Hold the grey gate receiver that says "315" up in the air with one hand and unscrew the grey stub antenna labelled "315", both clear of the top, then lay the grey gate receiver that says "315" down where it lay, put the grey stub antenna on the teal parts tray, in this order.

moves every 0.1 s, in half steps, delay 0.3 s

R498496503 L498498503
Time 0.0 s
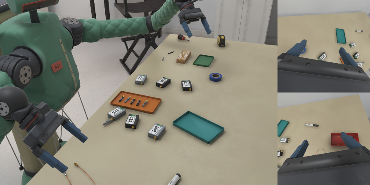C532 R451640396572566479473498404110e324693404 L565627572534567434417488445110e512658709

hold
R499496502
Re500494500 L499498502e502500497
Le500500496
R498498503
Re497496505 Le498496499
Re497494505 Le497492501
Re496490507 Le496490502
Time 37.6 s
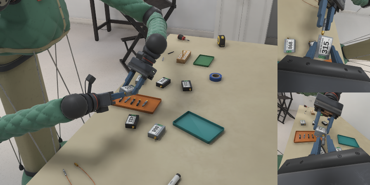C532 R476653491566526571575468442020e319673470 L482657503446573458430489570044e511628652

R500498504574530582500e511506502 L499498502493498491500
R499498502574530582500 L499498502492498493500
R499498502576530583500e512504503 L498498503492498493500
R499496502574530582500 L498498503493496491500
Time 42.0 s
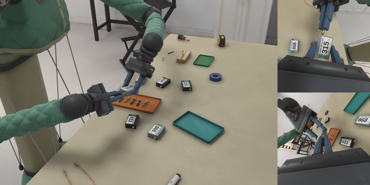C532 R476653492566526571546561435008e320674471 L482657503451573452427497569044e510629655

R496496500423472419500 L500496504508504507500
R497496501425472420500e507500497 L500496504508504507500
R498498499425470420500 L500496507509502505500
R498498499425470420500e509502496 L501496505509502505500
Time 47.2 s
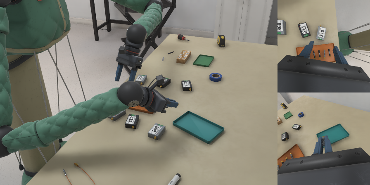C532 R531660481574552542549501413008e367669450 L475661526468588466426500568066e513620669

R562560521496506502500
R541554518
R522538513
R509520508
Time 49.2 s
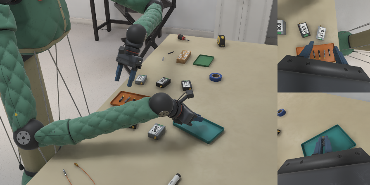C532 R554683486574558534542500409008e388673462 L475661526468588466426500568066e513620669

hold
hold
hold
hold
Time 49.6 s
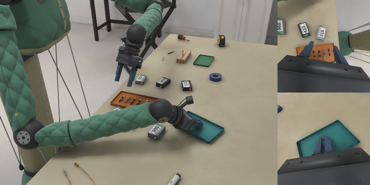C532 R554688486574558534542500409008e388674464 L475661526468588466426500568066e513620669

hold
R500496504
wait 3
R499496502503500499516
hold
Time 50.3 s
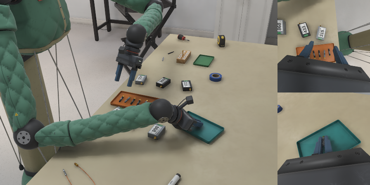C532 R554689486574558534542500409008e388674464 L475661526468588466426500568066e513620669

R497496501500500500500
hold
R494490499
R489476496
R477456491498500503500
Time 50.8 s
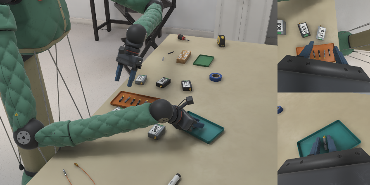C532 R554688486574557535542500409024e388674464 L475661526468588466426500568066e513620669

R466438487494500510500
R462428482490500520500
R462426482489498526500
R464428483487498529500e540464456
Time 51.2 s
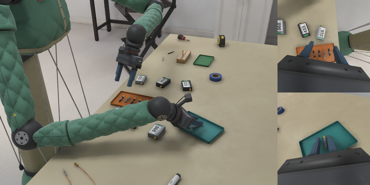C532 R553685485574558535542500409024e386673462 L475661526468588466426500568066e513620669

R466436487485500528500
R473448491488500523500
R481460493491500518500
R486476496494500513500
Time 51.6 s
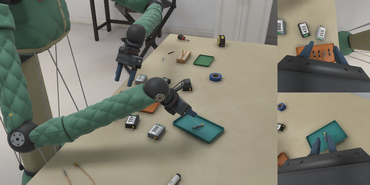C532 R544670481563572530542500409024e389667452 L475661526468588466426500568066e513620669

hold
R496496502
hold
hold
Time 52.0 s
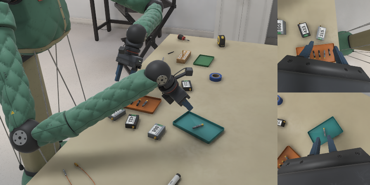C532 R540662479552582524542500409024e394662446 L475661526468588466426500568066e513620669

hold
hold
hold
R500496504
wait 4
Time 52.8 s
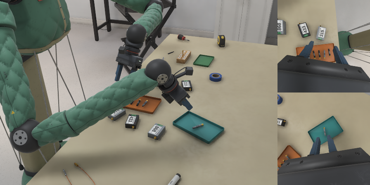C532 R539661479552582524542500409024e395662446 L475661526468588466426500568066e513620669

hold
R499498502
hold
hold
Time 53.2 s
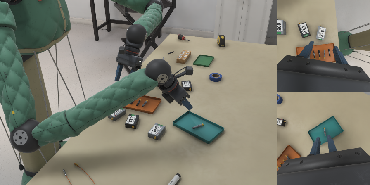C532 R539661479552582524542500409024e395662446 L475661526468588466426500568066e513620669

hold
hold
hold
hold
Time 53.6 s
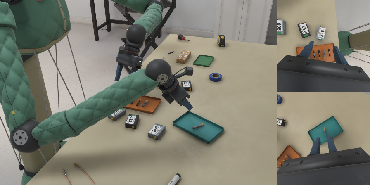C532 R540662479552582524542500409024e395662446 L475661526468588466426500568066e513620669

done
